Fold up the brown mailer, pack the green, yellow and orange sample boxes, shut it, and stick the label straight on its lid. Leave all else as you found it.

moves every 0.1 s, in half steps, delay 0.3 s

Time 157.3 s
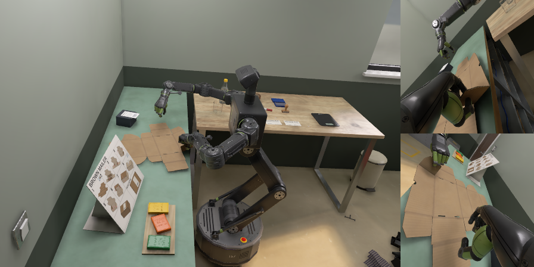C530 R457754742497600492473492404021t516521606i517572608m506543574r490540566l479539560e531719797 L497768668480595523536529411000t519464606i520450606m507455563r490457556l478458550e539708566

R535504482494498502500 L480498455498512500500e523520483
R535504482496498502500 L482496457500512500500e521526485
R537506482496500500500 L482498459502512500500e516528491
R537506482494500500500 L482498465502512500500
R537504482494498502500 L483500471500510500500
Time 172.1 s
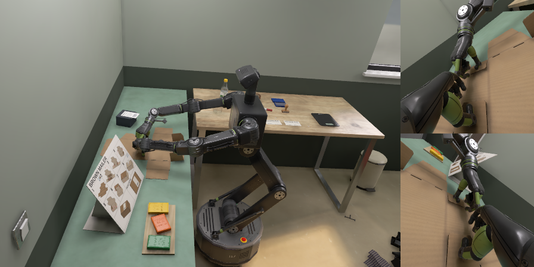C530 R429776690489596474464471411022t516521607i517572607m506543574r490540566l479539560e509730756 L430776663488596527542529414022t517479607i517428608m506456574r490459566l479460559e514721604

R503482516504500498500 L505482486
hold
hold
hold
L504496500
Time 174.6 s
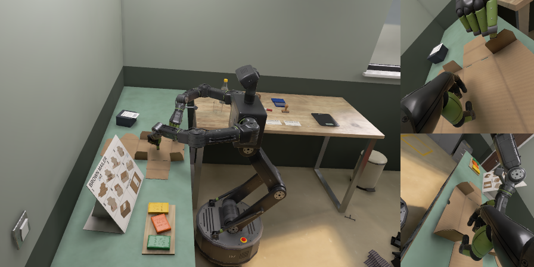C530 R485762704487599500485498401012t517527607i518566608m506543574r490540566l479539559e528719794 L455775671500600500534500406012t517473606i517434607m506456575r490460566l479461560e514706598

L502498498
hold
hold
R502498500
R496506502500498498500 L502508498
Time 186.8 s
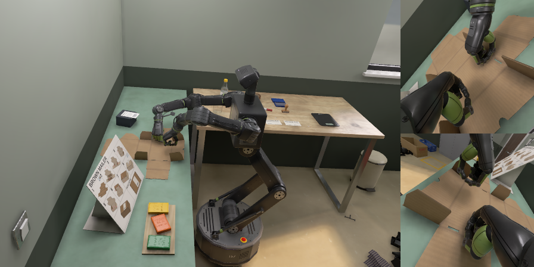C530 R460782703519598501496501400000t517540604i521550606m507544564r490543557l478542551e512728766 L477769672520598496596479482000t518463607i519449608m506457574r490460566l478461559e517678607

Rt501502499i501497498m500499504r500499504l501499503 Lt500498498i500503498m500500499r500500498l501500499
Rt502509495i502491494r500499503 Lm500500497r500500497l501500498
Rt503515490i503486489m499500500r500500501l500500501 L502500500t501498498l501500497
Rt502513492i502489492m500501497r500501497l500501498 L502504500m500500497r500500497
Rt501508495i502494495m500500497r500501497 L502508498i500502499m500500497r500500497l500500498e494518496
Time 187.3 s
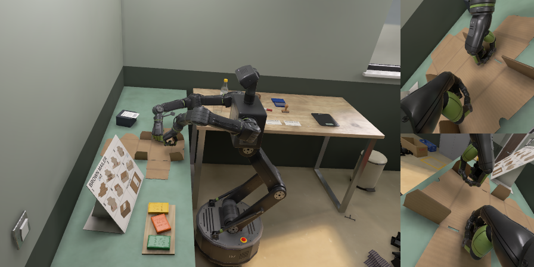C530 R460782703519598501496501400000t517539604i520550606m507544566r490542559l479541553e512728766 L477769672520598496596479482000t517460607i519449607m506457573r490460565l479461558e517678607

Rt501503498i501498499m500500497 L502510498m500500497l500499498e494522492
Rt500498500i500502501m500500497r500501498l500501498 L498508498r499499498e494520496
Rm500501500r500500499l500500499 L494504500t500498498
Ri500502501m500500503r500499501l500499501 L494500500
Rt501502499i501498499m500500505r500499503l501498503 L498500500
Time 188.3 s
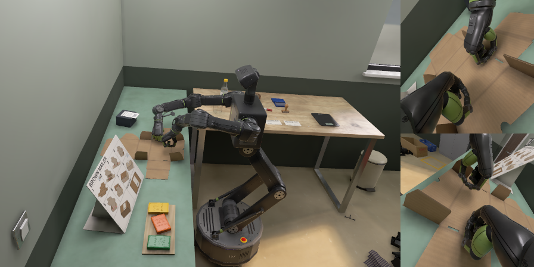C530 R460782703519598501496501400000t517539604i519550606m507544566r490542559l479541553e512728766 L476772672520598496596479482000t517461606i519449607m507456569r490459561l479460555e515682606

R502450498t500492501i498515501m500500505r500499504l501498506e494474504 L488500497506534506500t500510500i498486501m500501504r500502503
R504446498t500487503i498518502m499499509r500498508l500499504e494468506 L488500495506536506500t500511501i498485501r500502504
R504444500t500487504 L488500495506536506500t500509502m500500503r500501503l500500502
R502444500t500491502l500500502 L486500495506536506500t500504500
R512454499500502504500t500497500m500500502r500500502l501499503 L486500495506536506500i500499500m500499502r500499501
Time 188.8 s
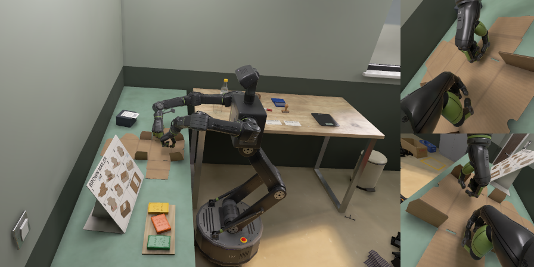C530 R460774703519598501496501400005t517533605i518562607m507544569r490541562l479539557e511723768 L473773672516599495591483461006t517469606i518437608m507457572r490461563l478460557e516684602

R532468501500504510500 L488502495506536506500r500499501l500501501
R548478504499504514500 L488500497506538506500i500501500
R554482504499504516500i500499500 L488500497506538506500
R556484503499506518500t500501500 L488500495504536506500l501500501
R556486501499506518500 L486502495504536506500l501500501
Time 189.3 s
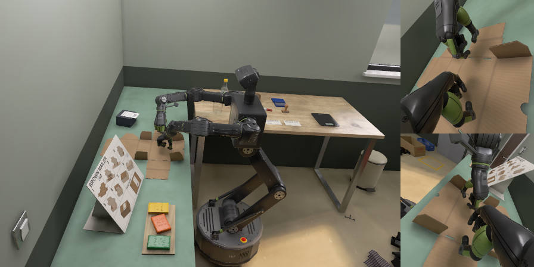C530 R465763704513599500494501400015t517526606i517569608m506543574r490540566l479539559e515719777 L468773671509600496573491432013t517473606i517433608m507456574r490460566l478460559e517690596

R554486502499506518500e532486545 L486502495506538506500
R554486502499506516500 L486502495506538506500
R546496500499504514500 L478504495504534506500
R530516499500502510500 L460510496504526504500
R514524501500500506500 L462512498504516502500e489536524
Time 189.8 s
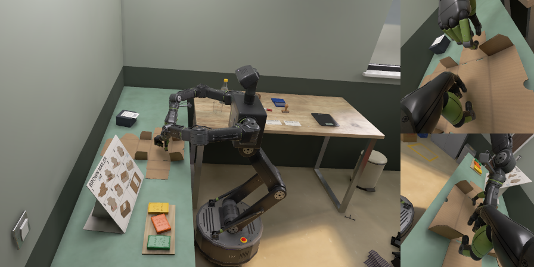C530 R479760705496600500488499401014t517526606i518568608m506543574r490540566l479539559e524717790 L464774670502600498546498411012t517473606i517434608m507456574r490460566l479460560e517701592

L482508499
hold
L504498498
hold
R502498498
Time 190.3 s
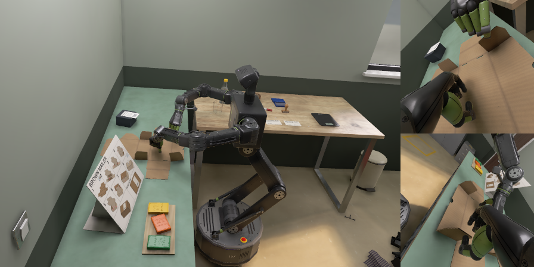C530 R483763705490600500487498401014t517526606i518568608m506543574r490540566l479539559e527718793 L457777670500600501534500406012t517473606i517434608m507456574r490460566l479460560e516709595

hold
R502498498
hold
hold
R504514498 L498516504498502500500
R504532498 L494534508
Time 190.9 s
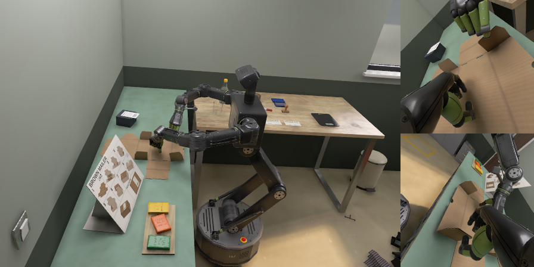C530 R483763705490600500487498401014t517526606i518568608m506543574r490540566l479539559e527718793 L457777669500600500534500406012t517473606i517434608m507456574r490460566l479460560e516708595

R502540500 L498536506
R502538500 L500524500
R504522498500500502500 L502512498
hold
Lt500500501
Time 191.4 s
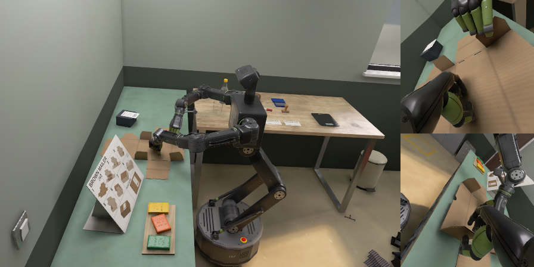C530 R483771705491600500487498401014t517526606i518568608m506543574r490540566l479539559e527721793 L456783671500600500533500406012t517473606i518435607m507456574r490460566l479460560e515713598

Li500499502
Rt500504500i500495500 L504510498
L504514498i499498502
Ri500495500 L504520498i499498502
Rt500498500i501495500 L504522498
Ri501495500 L504526496i499498503
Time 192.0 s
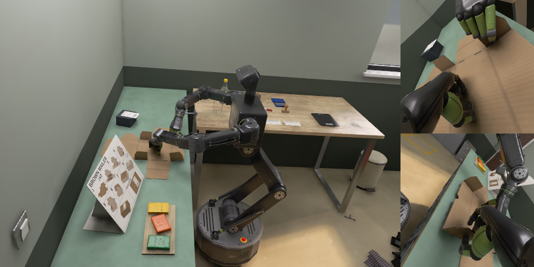C530 R484772705490599500487498401012t517528606i517566608m506543574r490540566l479539559e528722793 L456783671500600500533500406012t517472606i518435607m507456574r490460566l479460560e515713598

Ri501495500 Lt500500502
Ri500494500 Li499497503
Ri500495500
Ri500494500 Li499497503
Rt500501499i500499499 Li499497504
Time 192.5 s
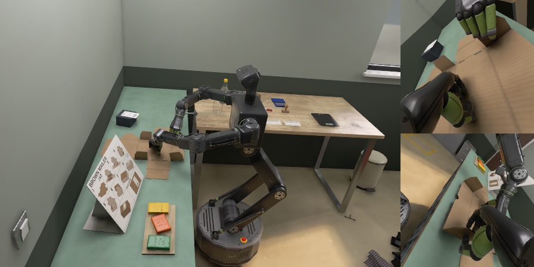C530 R484772704490599500487498401009t517527607i519559608m506543574r490540566l479539559e527722793 L456783671499600500533501406011t517472606i518435606m507456574r490460566l479460560e515713598

Rt500506498i501495497m500500499r500500499l500501499 Li499496504
Rt500505500i500497499m500501500r500500499l500501500
Ri500497500r499500500 Lt500501502i499496504
Rt501505498i501496498m500500499r500500499l500500499 Lt500501503
R496500498t501511494i502491493m500500497r500500497l500500497 Li499495505
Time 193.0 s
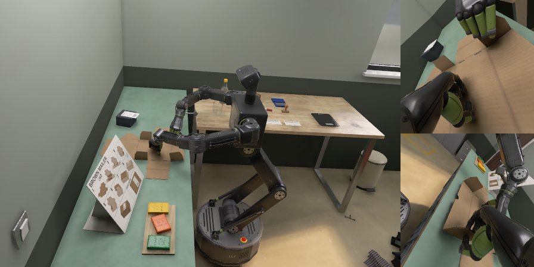C530 R484772705490599500487498401004t517529606i519553607m506543574r490540566l479539559e528722793 L456783671499600500533501406011t517472606i518435607m507456574r490460566l479460560e515713598

R486496499500498496500t502515491i503487490
R472492499500496492500i502491493m500500497r500500497 Li498495505
R464494496500496490500m500500497r500500497l501501498
R460500494500496490500m500500497l501501498 Li498494504
R456504494500498490500i502490493m500500497r500500497l501501498 Lt500501502
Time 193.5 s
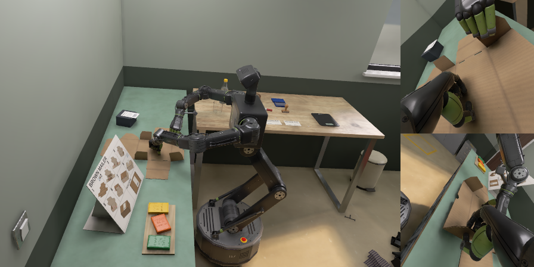C530 R483771705492600500489499401000t518533607i520548605m506545573r490540563l479540556e526721791 L456782671499600500533501406011t517472606i518435607m507456574r490460566l479460560e514713599

R456508494500498490500m500500497r500501497l500500498 Li498493504
R456512494500496490500
R456518492498496490500i502490492m500500497r500501497l500500498
R458522492498498490500 Li498492504
R462526490500498490500 Lt500502502
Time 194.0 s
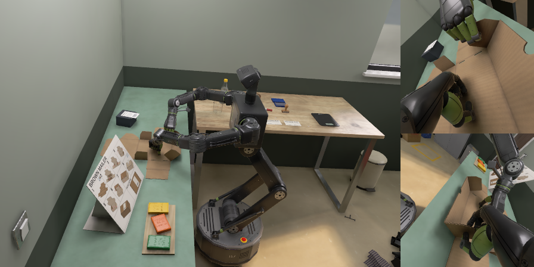C530 R474770705501600501493501400000t519534606i520549605m506547570r490540559l479541553e520722783 L456782671499600500533501406011t517472607i518435607m507456574r490460566l479460560e515714599

R464530490500498490500t498512492m500499498r500501499l500501499 Li498492505
R468532491498500490500 Li498492505
R474532491498502492500
R478528491500502494500t499513492i502490493r499502499 Li498491505
R482528493
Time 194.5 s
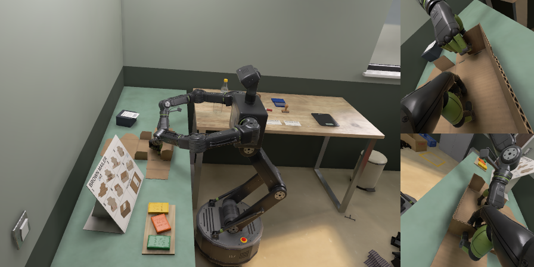C530 R465774705512599501497502400000t520534606i520548605m506549568r490541557l478541552e514725773 L456782671499600500533501406011t517472606i518435607m507456574r490460566l479460560e515714598

Li498491505
L504528500t501503502
hold
L504524500t501504502i497489505
L504508500t501505502
L504486498498500498500e498478498
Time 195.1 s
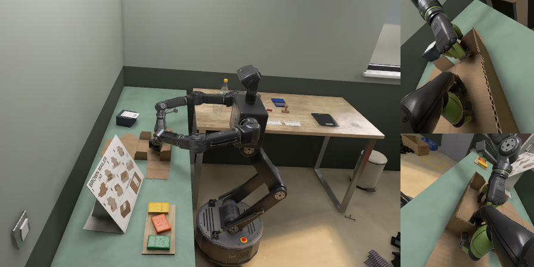C530 R463776704516599501498502400001t521533606i520548604m506549567r490543556l478542551e513725770 L456782671499600500534501406011t517472606i517434607m507456574r490460566l479460560e515714599

L504458496498494498500t501502500
L504434498498486498500t500498499i500499500
Rm500498499 L510436498496476498500t499498498i501507496
L514450499494466496500t499498499i501508496
L516460501492462496500i501506497e506428504
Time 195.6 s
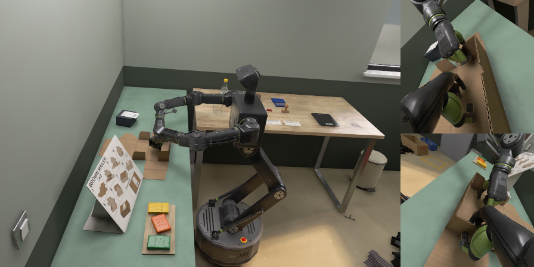C530 R462776703516599501497501400000t521534606i520548604m506549567r490543556l478542551e512725769 L456775670501600499538499408021t518476608i515424612m507456574r490460566l479460560e515706597

L516462503492462496500e507424512
L516462503494462496500i500501499e507432516
L516464501494462496500e509438516
L520472501494464494500e509446520
Re502504502 L524482503496462494500
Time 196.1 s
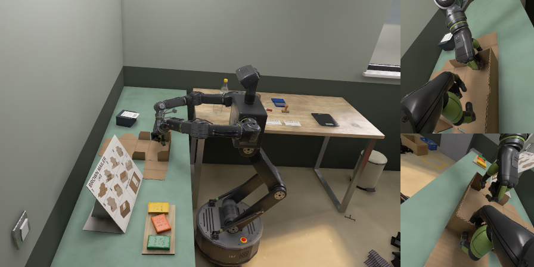C530 R462776703516599501497502400000t521534606i520548604m506549566r490543556l478542551e512725769 L460763670505600494566492426015t517474607i517432608m507456574r490460566l479460560e517688598

L528490503496462494500
L530494503496462492500
L532498503496462492500e501488512
L532498503496462494500e500494508
L530496503498462494500e501486516
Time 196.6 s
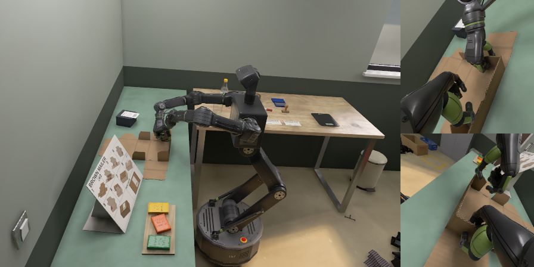C530 R462776703516599501497502400000t521534606i520548604m506549566r490543556l478542551e512724769 L466759671512599493586486450014t517474607i517432608m507456574r490460566l479460560e519676602

L528500503498466494500
L520522503498478494500
L506542500
L500550500
L500544498
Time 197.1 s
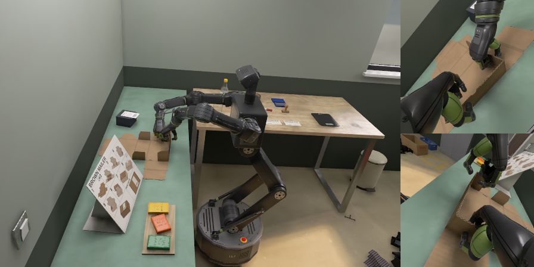C530 R462776703516599501497502400000t521534606i520549604m506549566r490543556l478542551e512724769 L475760672520598496596479482014t517474607i517432608m507456574r490460566l479460560e519673607

L500524498e492520500
L504512500e494516498
L504502500m499501501
hold
Lt501496499i501505500
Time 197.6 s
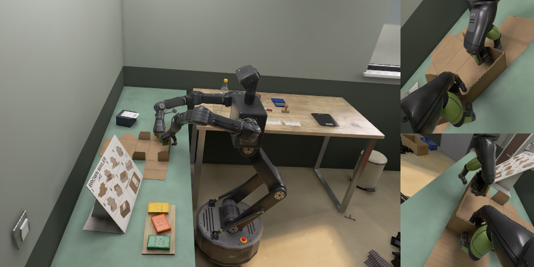C530 R462776703516599501497502400000t521534606i520549604m506549566r490543556l478542551e512724769 L474769672521598496596479483015t517474607i517432608m507456574r490460566l479460560e516679608

hold
Lt501496500
Lt500497500i500505500
Li500505500
Lt500498500i500505500
Lt500498500i501505500
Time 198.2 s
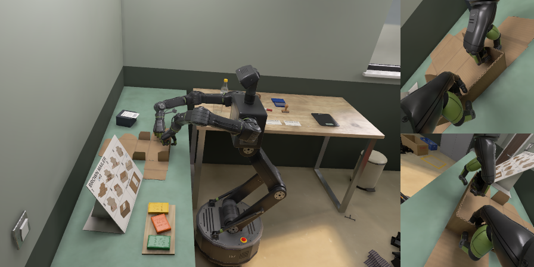C530 R462776703516599501497502400000t521534606i520549604m506549566r490543556l478542551e512724769 L475769672521598496596479483009t518470606i518436608m506456574r490460566l479460560e516679608

Lt500497500i501505500
Lt500497500i501505500
Lt500497500i500505500
Lt500497500i500505500
Lt500497500i500501500
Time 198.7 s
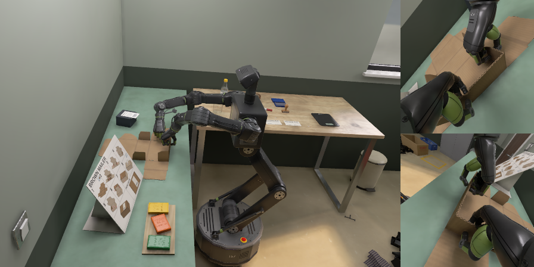C530 R462776703516599501497502400000t521534606i520549604m506549566r490543556l478542551e512724769 L475769672521598496596479483001t518466606i519444608m506456574r490460566l479460560e516679608

Lt500497500
Lt500501500i500502499
Lt501495496i502508495m501500499r500500499l500500499
Lt502489492i503514491m501500497r500500497l500500497
Lt502484489i504518487
Lt501485491m500500497r500500497
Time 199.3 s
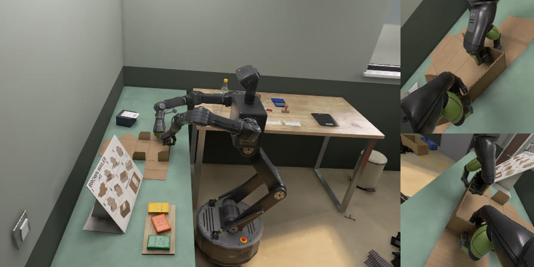C530 R462776703516599501497502400000t521534606i520549604m506549566r490543556l478542551e512724769 L475769672521598496596479483000t518463607i519446609m506456574r490460566l479460560e516679608

Lm500500497r500500497l501499498
Lt502485491m500500497l501499498
Lm500500497r500500497l501499498
Lm500500497r500500497l500500498
hold
